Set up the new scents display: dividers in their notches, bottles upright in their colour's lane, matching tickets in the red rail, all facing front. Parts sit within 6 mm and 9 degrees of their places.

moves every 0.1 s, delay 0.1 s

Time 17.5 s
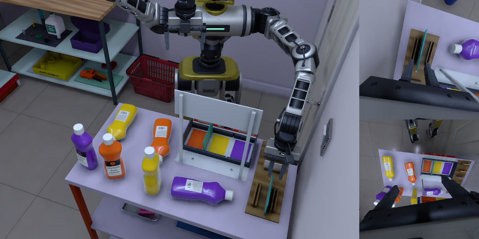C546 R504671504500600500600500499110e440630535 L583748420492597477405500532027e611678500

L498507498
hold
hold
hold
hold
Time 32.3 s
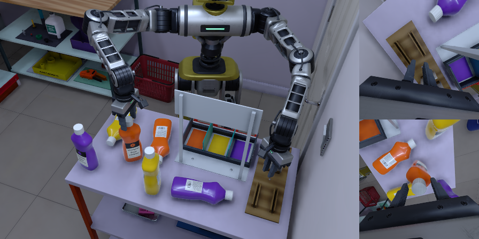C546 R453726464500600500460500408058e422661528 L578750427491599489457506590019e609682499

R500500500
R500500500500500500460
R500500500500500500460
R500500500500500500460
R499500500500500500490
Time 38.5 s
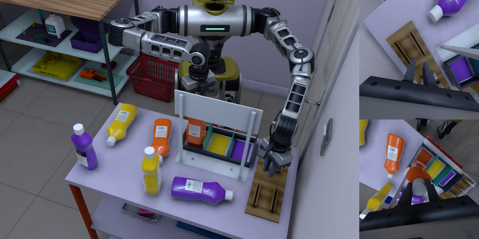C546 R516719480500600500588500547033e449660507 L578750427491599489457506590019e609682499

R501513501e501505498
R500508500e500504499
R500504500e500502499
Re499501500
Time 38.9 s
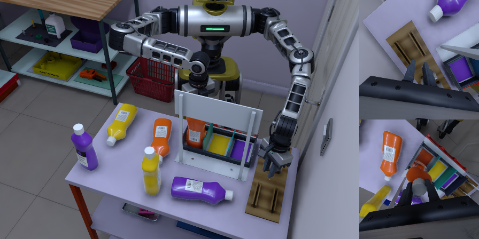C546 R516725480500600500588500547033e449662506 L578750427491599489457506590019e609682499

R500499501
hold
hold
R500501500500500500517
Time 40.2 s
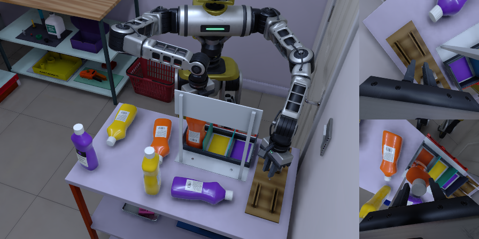C546 R516726480500600500588500547050e449663506 L578750427491599489457506590019e609682499

R495469499500503500500
R489461498500506500500
R480465497500512500500e488483513
R473475495500517500500
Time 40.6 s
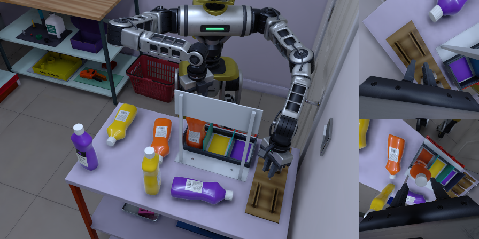C546 R513714480500600500590500543058e447658509 L578750427491599489457506590019e609682499

R469482494500519500500
R468486494501519500500
R467488493500519500500
R466490493500519501500
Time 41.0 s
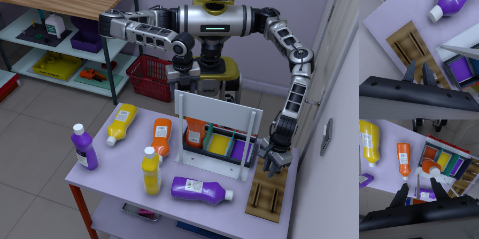C546 R499704477501600500599499513058e437655517 L578750427491599489457506590019e608682499

R466491492500519501500e485498514
R465492492500519500500e485498515
R463493492500519500500
R462493491500519501500
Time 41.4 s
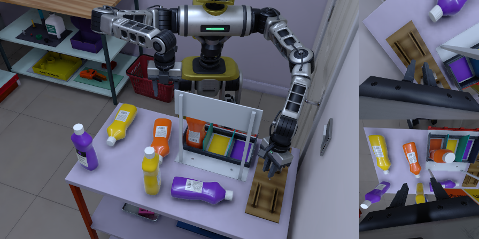C546 R485700474501600500599499488058e431654521 L578750427491599489457506590019e609682499

R461494490500519501500
R459495489500519500500
R457497489500519500500
R457499488500519500500
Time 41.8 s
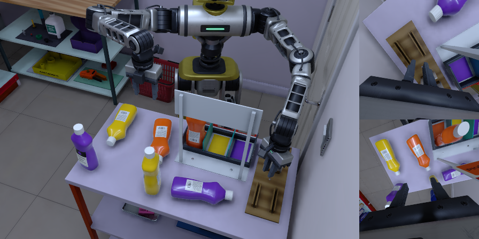C546 R465697469500600500590500456058e424657528 L578750427491599489457506590019e609682499

R458500488500518500500e493501509
R458500488500518501500
R460501489500519501500
R461503490500519500500
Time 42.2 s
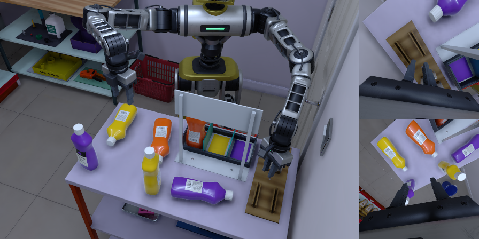C546 R447697464500600500574500432058e422658530 L578750427491599489457506590019e609682499

R462504490500519500500
R464505490500519500500
R466506491499519501500
R467507491500519501500
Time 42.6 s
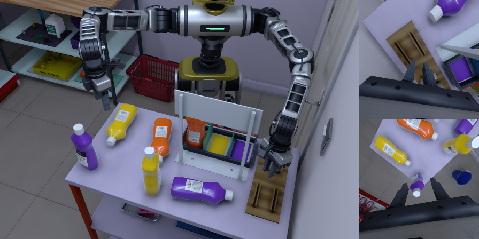C546 R430699460501600500551500414058e422660529 L578750427491599489457506590019e609682499

R468509491500518500500
R469511492500518500500
R470517493500519501500
R473521493500517501500
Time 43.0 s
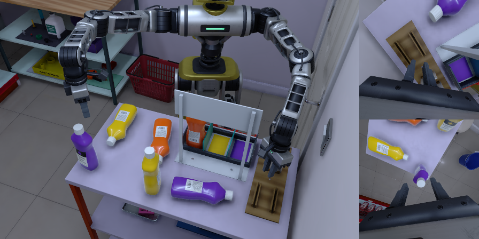C546 R418703457501600500528500404058e423662527 L578750427491599489457506590019e609682499

R483524495500511500500
R493523498499505500500
R497515500499502501500
R499507500
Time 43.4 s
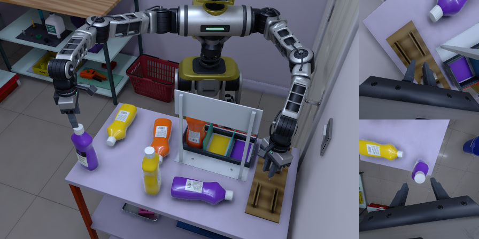C546 R410713455501600500510500401058e423666525 L578750427491599489457506590019e609682499

hold
hold
hold
hold
hold
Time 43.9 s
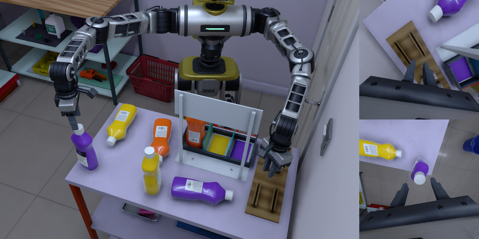C546 R409715455500600500510500400058e423667525 L578750427491599489457506590019e609682499

R501507499
R501515499
R500521499
R500524499e499505499
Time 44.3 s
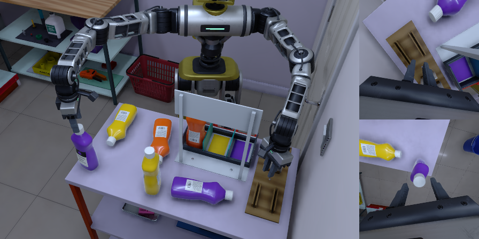C546 R410719454500600500510500400058e422668525 L578750427491599489457506590019e609682499

R500520499
R500512500
R500506501
hold
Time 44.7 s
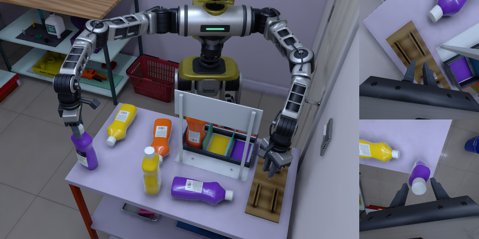C546 R410726454500600500510500400058e422670525 L578750427491599489457506590019e609682499

hold
R500500500500500499460
R500500500500500499460
R500500500500500500460
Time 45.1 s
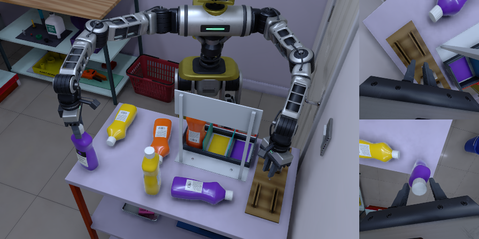C546 R410727454501600500510500400033e422670525 L578750427491599489457506590019e609682499

R500500500500500500490
R500500500500500500490
R500500500500500500490
hold
hold
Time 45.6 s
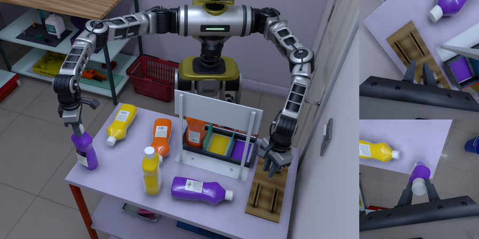C546 R410727454501600500509500400033e422670525 L578750427491599489457506590019e609682499

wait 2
R500491500
R502482501500501500500
R509472505500506501500
R518467511500511501500
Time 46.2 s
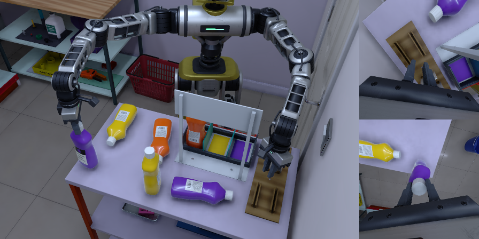C546 R410722455500600501508501400033e422669525 L578750426491599489457506590019e609682499

R524471516500516500500
R527478519500518500500
R529484519501519500500
R530486519501519500500
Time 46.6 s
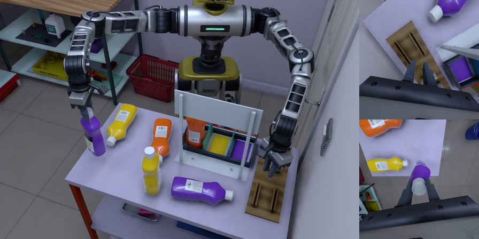C546 R421712462499600501484501401033e418665532 L578750427491599489457506590019e609682499

R531488519501519500500
R531489520501519500500
R532490520500520500500
R532490520500520500500e498494507
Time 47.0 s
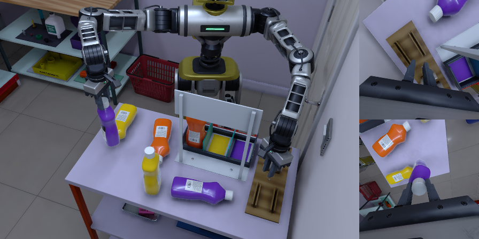C546 R436707471500600503452502412033e415663538 L578750427491599489457506590019e608682499

R533490520501519500500e500492505
R534491520501519500500e501493503
R536492520501519500500e502493501
R537491520501519500500
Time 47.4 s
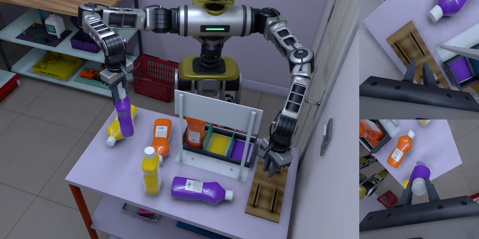C546 R449704479501600504432503427033e415661540 L578750427491599489457506590019e608682499

R538491520501520500500
R539492521500520500500
R540493521501519501500
R542492520501519501500e512483491
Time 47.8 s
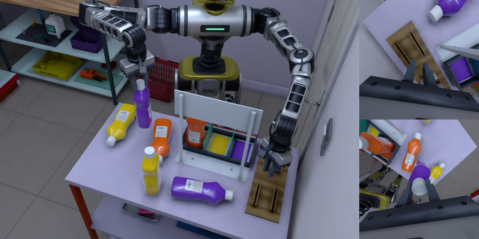C546 R466702488502600504414504450033e417657539 L578750427491599489457506590019e608682499

R544493518501519500500e515480490
R544494517501520500500e517480489
R544494515500520500500e521480487
R544493513500519500500e524478487
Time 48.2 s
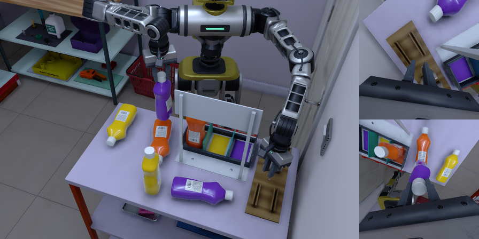C546 R485699496502600505403504477033e423650534 L578750427491599489457506590019e608682499

R544494510501519500500e528478485
R544494507501519500500e532478485
R543495504500519500500
R542495500500520501500
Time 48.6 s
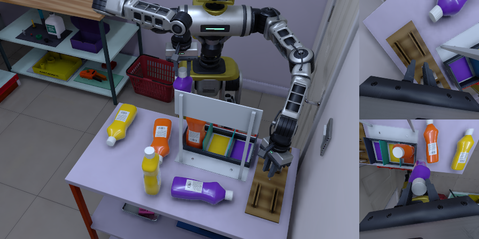C546 R505698500504600505400503506033e435640528 L578750427491599489457506590019e608682499

R540495496500520501500
R539495493500519500500
R537496490500519500500
R534496486500519501500
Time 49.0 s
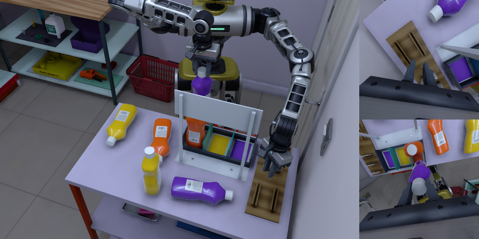C546 R522696498504600504406502535033e451634522 L578750427491599489457506590019e608682499

R532496483500519501500
R531497481499519501500
R530497478499519501500
R529498476499519501500
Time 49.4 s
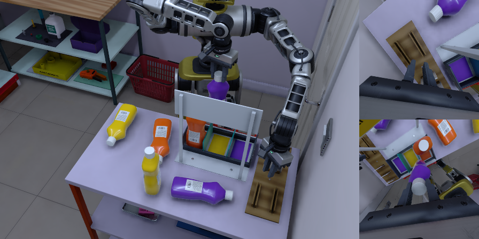C546 R536696490503600503420501560033e468631518 L578750427491599489457506590019e608682499

R528499475500519501500
R527499474499519501500
R526500472499519501500
R525502471499518501500
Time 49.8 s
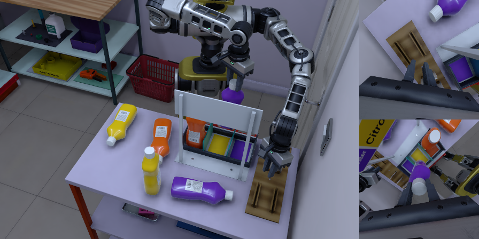C546 R549696479502600502441499581033e484634515 L578750427491599489457506590019e609682499

R524506469499518501500
R522509470498517500500
R515514478499513500500
R508516488499507500500e512519493
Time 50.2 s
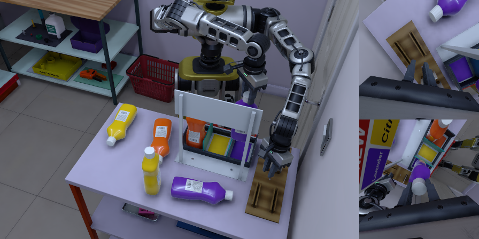C546 R559700466501600500464500593033e501643512 L579750427491599489457506590019e609682499

R502511495
R500504499500501500500
hold
hold
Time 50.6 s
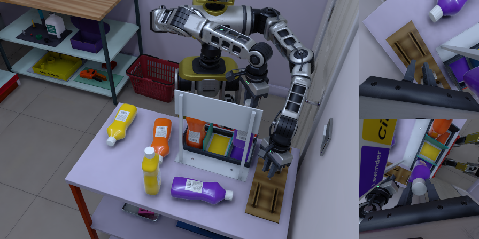C546 R560705464500600500468500595033e504649510 L578750427491599489457506590019e609682499

R500498500
hold
R500499500
R500504501
R500511501500499499500
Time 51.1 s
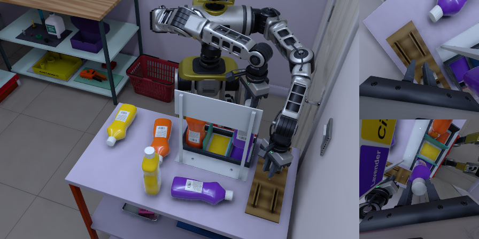C546 R560705464500600500468500595033e504649509 L578750427491599489457506590019e609682499

R499521500
R499527500500500500500e494513491
R500528501
R501525501
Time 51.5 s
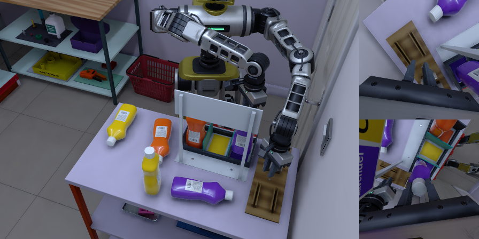C546 R560716464501600500468500595033e502652507 L578750427491599489457506590019e609682499

R500519501
R500513501
R500507500
R500504500
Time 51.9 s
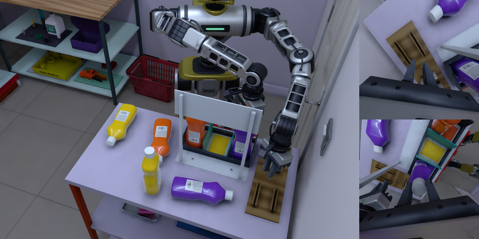C546 R560725464501600500468500595033e502656505 L578750427491599489457506590019e609682499

R500501500
hold
hold
R500501500500500500517
hold
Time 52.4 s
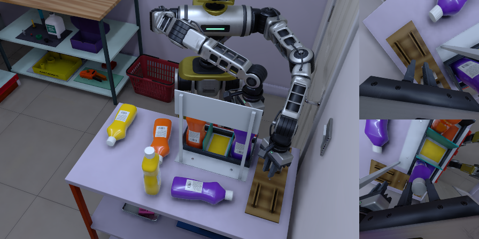C546 R560725464500600500468500595037e502657505 L578750427491599489457506590019e608682499

hold
hold
hold
hold
